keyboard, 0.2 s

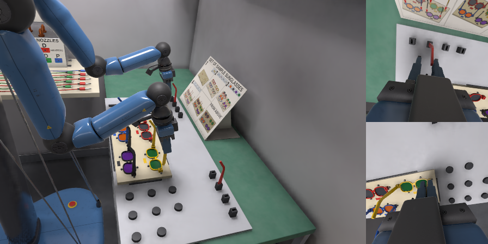R 15 571 694, 19 98 6, 28 0 -96, 7. L -4 597 1205, 20 98 6, 30 0 -95, 30. Base. Camera 1503, 7 54 84, 99 -13 0

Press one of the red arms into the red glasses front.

R> a3 f1 s2 x7 L> d8 f2 w1
